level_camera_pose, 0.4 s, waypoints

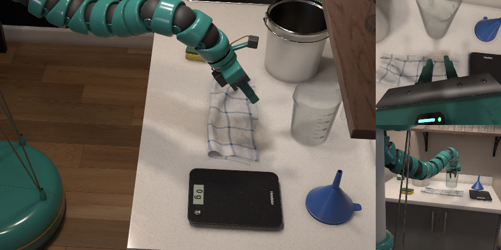R 197 1028 1174, 59 81 -4, 23 -21 -95, 28. Camera 2078, 3 70 72, 100 -4 0
R549757543559581496523479405028

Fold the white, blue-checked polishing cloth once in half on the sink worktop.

R554756524564577491485500401028
